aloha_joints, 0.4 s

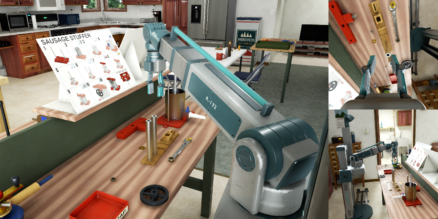R joints 36 109 77 75 0 -108 -112, 521 -340 274, 0 0 -100, -97 24 0, 40. Torso joints 637. Base. Camera 48 573 603, 40 -84 -37, -90 -43 0
[0.625, 1.895, 0.077, 0.075, -0.002, -1.891, -1.955, 0.41, 0.637, 0.000, 0.000, 0.000]

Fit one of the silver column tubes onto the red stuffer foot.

[0.509, 1.854, 0.044, 0.042, 0.002, -1.851, -1.863, 0.44, 0.637, 0.000, 0.000, 0.000]
